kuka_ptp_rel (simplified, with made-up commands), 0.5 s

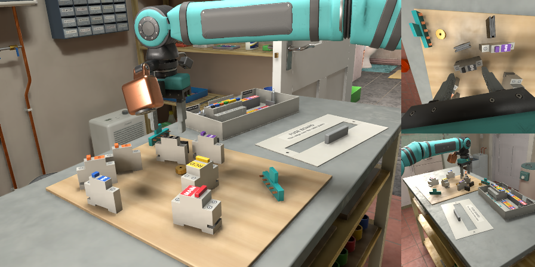R joints -22 25 67 0 88 -88, 844 311 101, 0 0 -100, -94 -34 0, 61. Base. Camera 236 829 377, 65 -67 -35, -73 -68 -6

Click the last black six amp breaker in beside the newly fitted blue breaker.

PTP_REL {A1 0.04, A2 -0.14, A3 1.85, A4 0.00, A5 -1.70, A6 -0.04}
